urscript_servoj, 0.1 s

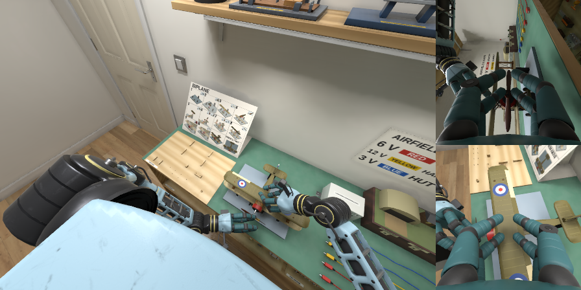R joints 13 32 -43 112 -125 62 -125, 391 -2 150, 13 66 -74, 98 -19 0, 14, tips 19 -15 131, 19 15 131, -19 16 131, -19 -15 131. L joints 14 39 -92 88 52 46 -26, 289 -5 81, 56 -83 -1, -1 1 -100, 7, tips 19 12 131, 19 -12 131, -19 -12 131, -19 12 131. Torso joints 856. Base. Head 33 52. Camera 114 41 730, 52 34 -79, 54 -84 0
servoj([0.2336, 0.5539, -0.7513, 1.9575, -2.1778, 1.0884, -2.1824]) # right
rq_move(222) # right
set_thumb([0.019, -0.015, 0.131]) # right
set_index([0.019, 0.015, 0.131]) # right
set_middle([-0.019, 0.016, 0.131]) # right
set_ring([-0.019, -0.015, 0.131]) # right
servoj([0.2459, 0.6868, -1.6118, 1.5384, 0.9121, 0.7969, -0.4577]) # left
rq_move(239) # left
set_thumb([0.019, 0.012, 0.131]) # left
set_index([0.019, -0.012, 0.131]) # left
set_middle([-0.019, -0.012, 0.131]) # left
set_ring([-0.019, 0.012, 0.131]) # left
set_torso([0.856])
set_base([0.000, 0.000, 0.0000])
set_head([0.5760, 0.9069])

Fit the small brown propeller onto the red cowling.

servoj([0.2319, 0.5521, -0.7538, 1.9498, -2.1795, 1.0836, -2.1881]) # right
rq_move(223) # right
set_middle([-0.019, 0.017, 0.131]) # right
set_ring([-0.019, -0.016, 0.132]) # right
servoj([0.2465, 0.6872, -1.6114, 1.5392, 0.9125, 0.7959, -0.4574]) # left
rq_move(238) # left
set_middle([-0.019, -0.003, 0.128]) # left
set_ring([-0.019, 0.002, 0.127]) # left
